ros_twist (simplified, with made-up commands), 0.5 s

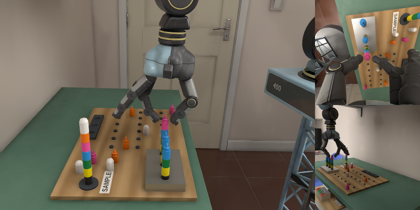R 526 14 145, 3 -1 -100, 94 -34 3, 25, tips 0 -24 175, 30 114 166, 0 24 178, -30 110 167. Camera 679 599 425, -20 -90 -39, -98 21 3

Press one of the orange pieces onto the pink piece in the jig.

twist: {linear: {x: 0.044, y: -0.103, z: -0.023}, angular: {x: -0.01, y: 0.01, z: 0.14}}
gripper: {position: 0.027}
thumb: {thumb_x: 0.000, thumb_y: 0.000, thumb_z: 0.000}
index: {index_x: 0.000, index_y: 0.007, index_z: -0.007}
middle: {middle_x: 0.000, middle_y: 0.002, middle_z: 0.001}
ring: {ring_x: 0.000, ring_y: 0.017, ring_z: -0.012}
